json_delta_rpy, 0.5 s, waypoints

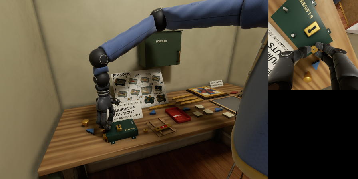R 709 83 63, 0 -1 -100, -37 93 -1, 11, tips 0 -17 175, 15 16 177, -15 16 177. Base. Camera 160 427 484, 66 -68 -34, -73 -68 -5

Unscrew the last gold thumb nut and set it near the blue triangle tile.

{"arm": {"position": {"x": 0.9, "y": 3.1, "z": 1.9}, "rotation": {"roll": 0.0, "pitch": 0.3, "yaw": 58.6}, "grip": 0.00, "thumb": {"thumb_x": 0.0, "thumb_y": 23.7, "thumb_z": -11.7}, "index": {"index_x": 0.0, "index_y": -17.7, "index_z": -6.8}, "middle": {"middle_x": 0.0, "middle_y": -16.9, "middle_z": -7.5}}}
